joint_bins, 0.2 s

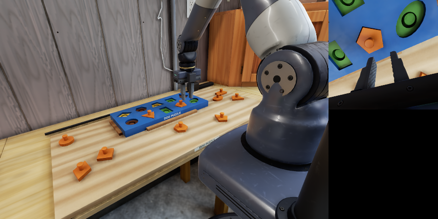R joints 9 39 96 0 45 -1, 479 -67 96, 0 0 -100, -15 -99 0, 28. Torso joints 474. Base. Camera -75 392 372, 78 -47 -42, -54 -84 -6

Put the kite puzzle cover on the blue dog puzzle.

141 113 155 128 116 116 64 128 128 128 128
